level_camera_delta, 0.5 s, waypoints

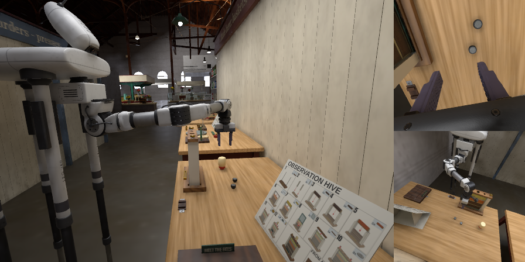R 153 299 1138, 0 100 0, 100 0 9, 54. Base. Camera 560, -1 19 98, 100 3 0

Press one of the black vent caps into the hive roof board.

R543618451500505499500 B500500500
